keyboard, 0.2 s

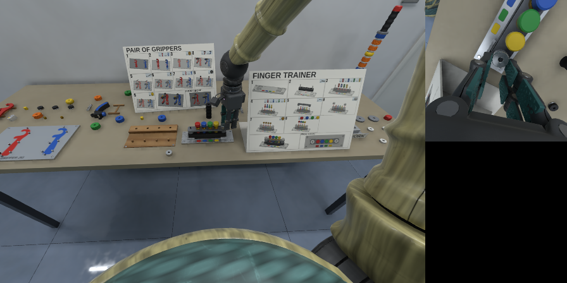R 66 435 529, 0 100 1, -31 -1 95, 24. Base. Head -17 46. Camera 511, 0 72 70, 100 0 0

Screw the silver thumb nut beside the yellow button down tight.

> d1 s3 e8 x11
